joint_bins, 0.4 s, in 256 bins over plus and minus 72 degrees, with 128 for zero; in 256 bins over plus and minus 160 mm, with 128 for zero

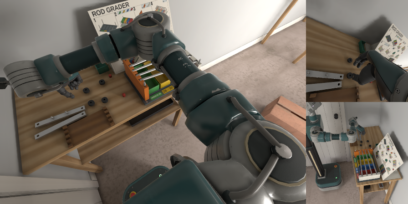R joints 88 12 -95 96 -128 98 -70, 553 67 122, 2 0 -100, 90 -44 1, 26, tips 15 26 124, 24 66 125, 6 67 125, -10 41 63, -22 40 58. Torso joints 638. Base. Head -32 59. Camera 112 -38 564, 44 -28 -85, -53 -85 0

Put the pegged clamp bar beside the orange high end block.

123 112 122 114 121 113 117 83 128 128 128 128 128 128 128 128 128 128 128 130 128 128 129 129 128 128 128 128 128
